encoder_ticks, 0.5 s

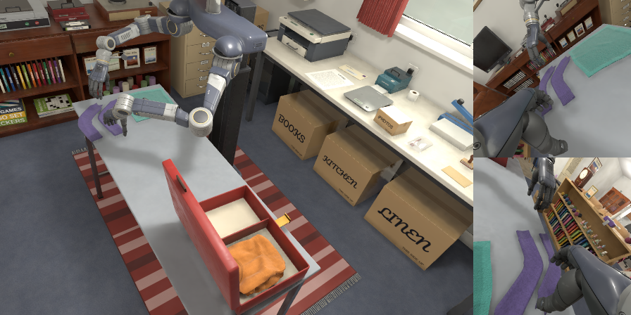R joints 72 69 -94 97 85 -53 -27, 485 -236 112, 2 3 -100, 68 73 3, 75, tips 15 1 125, 21 91 125, 4 92 125, -13 90 121, -27 93 108. L joints 35 68 -84 76 96 -63 -50, 514 58 113, 0 -3 -100, -12 99 -3, 77, tips 15 -1 124, 21 -93 125, 4 -92 125, -12 -90 122, -28 -93 108. Torso joints 556. Base. Camera 862 1267 1120, -49 -55 -68, -82 56 13
2863,2834,979,3148,3018,1448,1746,75,15,1,125,21,91,125,4,92,125,-13,90,121,-27,93,108,2449,2822,1093,2917,3143,1328,1479,77,15,-1,124,21,-93,125,4,-92,125,-12,-90,122,-28,-93,108,556,0,0,2048

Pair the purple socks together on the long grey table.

2847,2809,985,3077,3031,1467,1693,57,15,11,125,21,81,125,4,82,125,-13,81,121,-27,86,110,2291,2823,1115,2754,3171,1371,1430,58,15,-10,124,21,-82,125,4,-82,125,-12,-81,122,-28,-82,109,555,0,0,2048
